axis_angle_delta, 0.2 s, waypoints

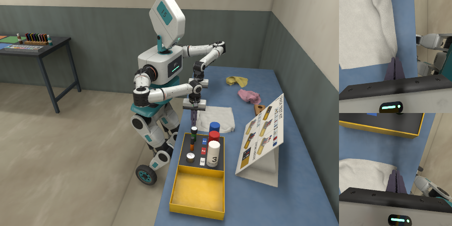R 400 -248 37, -1 6 -100, -95 -31 -1, 2. L 324 -12 37, 2 -6 -100, -95 -31 0, 2. Base. Camera 813 -1298 888, -40 72 -57, 88 48 -1

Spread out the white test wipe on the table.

right position: -1.4 -0.4 -0.8; rotation: -0.38 0.92 -0.05 0.3; gripper: 0.4
left position: -1.4 -0.4 -0.8; rotation: 0.62 0.75 -0.24 0.4; gripper: 0.3
base: 0.0 0.0 0.0
